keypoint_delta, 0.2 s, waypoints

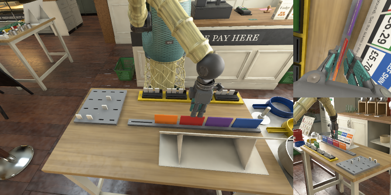R 199 492 411, 0 100 0, -10 0 -99, 22. Base. Camera 1408, -4 69 72, 100 6 0

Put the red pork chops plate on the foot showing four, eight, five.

R501510497 B500500500
